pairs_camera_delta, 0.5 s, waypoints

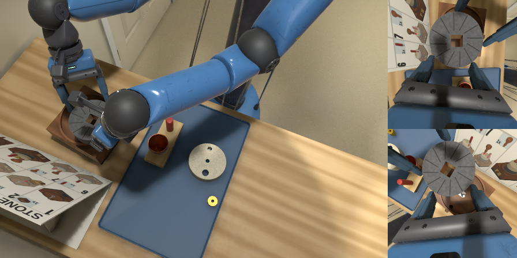R -266 -71 701, 9 74 66, -95 27 -18, 80. L -203 6 671, -41 15 90, 55 -75 37, 80. Base. Camera 805, 5 -41 -91

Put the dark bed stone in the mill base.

R: position x=-31 y=-44 z=+11 rotation rx=-1.8 ry=+2.0 rz=+3.1 grip=-6 | L: position x=-54 y=-59 z=+16 rotation rx=+1.3 ry=+1.8 rz=+7.9 grip=-6 | base forward=+0 left=+0 turn_left=+0.0
